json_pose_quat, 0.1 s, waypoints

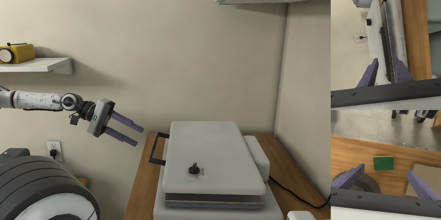R 515 -241 161, 0 0 -100, 0 100 0, 128. L 451 479 151, 89 -18 -42, -43 1 -91, 46. Camera 606 -378 535, -6 95 -32, 100 6 -2
{"right": {"position": [0.515, -0.241, 0.161], "rotation": [0.000, 0.000, -1.000, 0.000], "gripper": 0.128}, "left": {"position": [0.451, 0.479, 0.151], "rotation": [0.324, -0.557, 0.632, -0.431], "gripper": 0.046}}

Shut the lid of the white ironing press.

{"right": {"position": [0.516, -0.241, 0.161]}, "left": {"position": [0.432, 0.483, 0.160], "rotation": [0.327, -0.553, 0.630, -0.437]}}
